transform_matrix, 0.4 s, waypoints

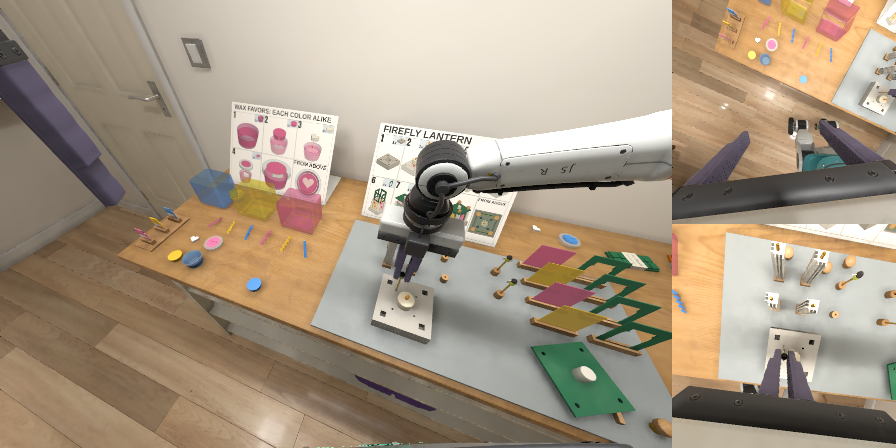R 406 -157 122, 2 -2 -100, -37 -93 2, 11. L 331 290 403, 0 0 -100, 18 -98 0, 128. Base. Camera 151 -3 542, 70 -3 -72, -4 -100 0
right matrix: 0.927 -0.374 0.017 0.406 -0.374 -0.927 -0.023 -0.157 0.025 0.015 -1.000 0.122; gripper: 0.011
left matrix: 0.983 0.183 -0.003 0.331 0.183 -0.983 0.002 0.290 -0.003 -0.002 -1.000 0.403; gripper: 0.128
base: 0.000 0.000 0.000

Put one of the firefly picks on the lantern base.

right matrix: 0.927 -0.374 0.018 0.407 -0.374 -0.927 -0.024 -0.157 0.026 0.016 -1.000 0.111; gripper: 0.008
left matrix: 0.985 0.174 -0.002 0.331 0.174 -0.985 0.001 0.290 -0.002 -0.001 -1.000 0.403
